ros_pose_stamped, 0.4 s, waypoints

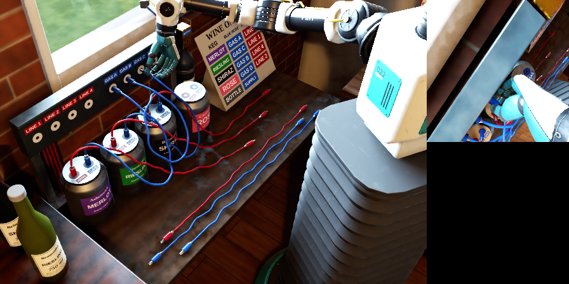R 465 -565 289, 69 34 -64, -57 -29 -77, 8, tips 16 35 124, 22 60 126, 4 58 125, -13 53 122, -27 54 110. Base. Camera 710 596 1187, -26 -65 -72, -93 36 1
pose: {position: {x: 0.4653, y: -0.5650, z: 0.2894}, orientation: {x: -0.771, y: 0.476, z: -0.225, w: 0.358}}
gripper: {position: 0.0084}
thumb: {thumb_x: 0.0159, thumb_y: 0.0353, thumb_z: 0.1243}
index: {index_x: 0.0222, index_y: 0.0597, index_z: 0.1259}
middle: {middle_x: 0.0040, middle_y: 0.0577, middle_z: 0.1250}
ring: {ring_x: -0.0127, ring_y: 0.0535, ring_z: 0.1217}
little: {little_x: -0.0275, little_y: 0.0543, little_z: 0.1096}
base: {forward: 0.0000, left: 0.0000, turn_left: 0.000}

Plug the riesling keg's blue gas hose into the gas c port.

pose: {position: {x: 0.4685, y: -0.5697, z: 0.2903}, orientation: {x: -0.771, y: 0.476, z: -0.226, w: 0.358}}
gripper: {position: 0.0001}
thumb: {thumb_x: 0.0186, thumb_y: 0.0623, thumb_z: 0.1127}
index: {index_x: 0.0201, index_y: 0.0427, index_z: 0.1194}
middle: {middle_x: 0.0040, middle_y: 0.0509, middle_z: 0.1216}
ring: {ring_x: -0.0124, ring_y: 0.0527, ring_z: 0.1216}
little: {little_x: -0.0274, little_y: 0.0543, little_z: 0.1096}
